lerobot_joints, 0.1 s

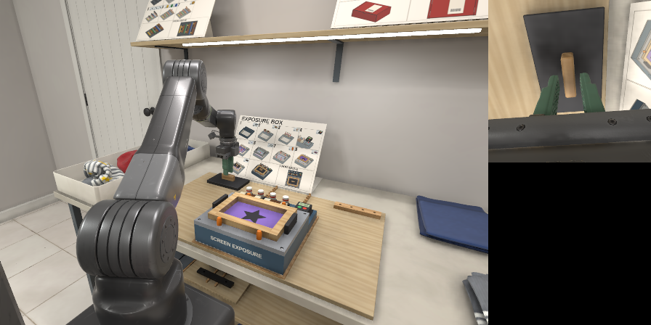R joints -26 65 44 0 71 -63, 715 243 867, 0 0 -100, 100 -2 0, 26. Torso joints 449. Base. Camera -158 -326 1286, 82 46 -34, 49 -87 0
{"j1.pos": -25.7, "j2.pos": 65.2, "j3.pos": 43.6, "j4.pos": -0.1, "j5.pos": 71.3, "j6.pos": -63.0, "grip.pos": 24, "t1.pos": 449.4, "forward.pos": 0.0, "left.pos": 0.0, "turn_left.pos": 0.0}

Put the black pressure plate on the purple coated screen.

{"j1.pos": -25.7, "j2.pos": 66.5, "j3.pos": 44.2, "j4.pos": -0.1, "j5.pos": 69.5, "j6.pos": -63.0, "grip.pos": 24, "t1.pos": 449.4, "forward.pos": 0.0, "left.pos": 0.0, "turn_left.pos": 0.0}
